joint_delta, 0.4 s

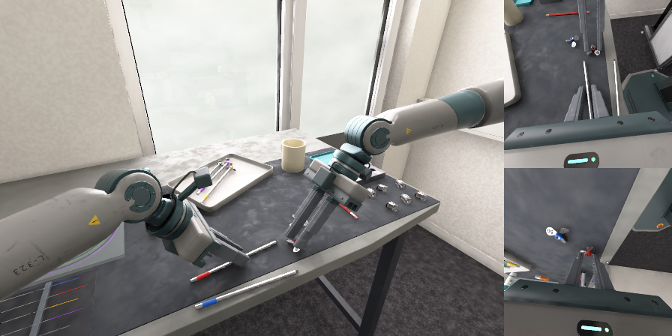R joints 69 59 -90 126 -101 46 -15, 488 -139 25, 11 59 -80, -98 18 0, 23. L joints 64 34 -80 109 -96 57 -27, 527 -17 17, -5 -62 -79, -100 8 0, 18. Torso joints 689. Camera 197 164 409, 74 -49 -46, -57 -82 -3

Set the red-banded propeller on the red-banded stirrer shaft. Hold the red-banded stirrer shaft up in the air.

R500500500500501500499477 L500500500500501501500482
